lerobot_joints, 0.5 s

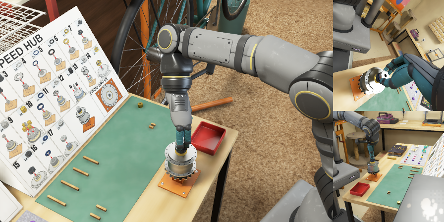R joints -47 19 -44 92 39 102 -138, 375 138 140, 1 0 -100, -74 67 -1, 18, tips 13 24 104, 20 55 105, 6 55 106. Torso joints 440. Camera 14 538 722, 53 -51 -68, -69 -72 1
{"j1.pos": -47.3, "j2.pos": 19.1, "j3.pos": -44.5, "j4.pos": 91.8, "j5.pos": 38.6, "j6.pos": 101.7, "j7.pos": -138.0, "grip.pos": 23, "thumb_x.pos": 12.6, "thumb_y.pos": 23.8, "thumb_z.pos": 104.5, "index_x.pos": 19.7, "index_y.pos": 54.5, "index_z.pos": 105.4, "middle_x.pos": 5.6, "middle_y.pos": 54.7, "middle_z.pos": 105.7, "t1.pos": 440.3}

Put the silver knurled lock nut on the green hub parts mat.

{"j1.pos": -45.6, "j2.pos": 22.4, "j3.pos": -42.1, "j4.pos": 86.9, "j5.pos": 36.2, "j6.pos": 107.2, "j7.pos": -144.5, "grip.pos": 4, "thumb_x.pos": 14.6, "thumb_y.pos": 41.9, "thumb_z.pos": 98.3, "index_x.pos": 18.6, "index_y.pos": 44.9, "index_z.pos": 102.4, "middle_x.pos": 5.2, "middle_y.pos": 45.9, "middle_z.pos": 102.2, "t1.pos": 440.3}
